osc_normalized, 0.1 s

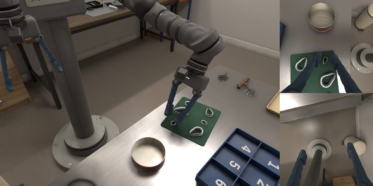R 510 -147 206, 0 0 -100, 18 -98 0, 124. L 732 208 49, 7 -44 -89, -99 -16 0, 29. Camera 1064 -121 516, -67 39 -63, 52 86 -1

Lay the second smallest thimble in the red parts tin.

[0.000, 0.000, 0.000, 0.000, 0.000, 0.000, -1.00, 0.000, 0.001, -0.050, 0.000, 0.000, 0.000, 0.53]
